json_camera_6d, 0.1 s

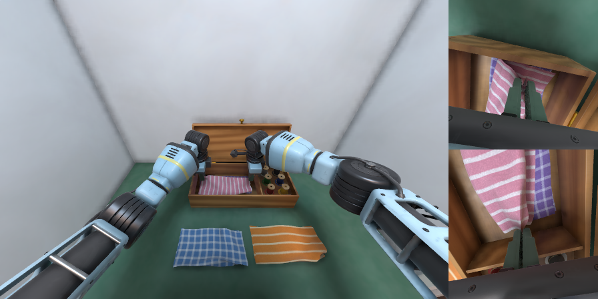R 123 130 692, 0 76 65, 0 -65 76, 2. L -100 126 692, 0 76 65, 1 -65 76, 8. Base. Head 0 38. Camera 608, 0 -79 -62
{"right": {"position": [0.123, 0.130, 0.692], "rotation": [-1.000, 0.001, 0.004, 0.002, -0.649, 0.761], "gripper": 0.002}, "left": {"position": [-0.100, 0.126, 0.692], "rotation": [-1.000, -0.005, 0.006, 0.007, -0.652, 0.758], "gripper": 0.008}, "base": [0.000, 0.000, 0.000], "head": [-0.002, 0.663]}

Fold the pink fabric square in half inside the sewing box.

{"right": {"position": [0.123, 0.113, 0.677], "rotation": [-1.000, 0.001, 0.004, 0.002, -0.713, 0.701], "gripper": 0.000}, "left": {"position": [-0.100, 0.110, 0.677], "rotation": [-1.000, -0.005, 0.005, 0.007, -0.716, 0.698], "gripper": 0.006}, "base": [0.000, 0.000, -0.001], "head": [-0.004, 0.663]}
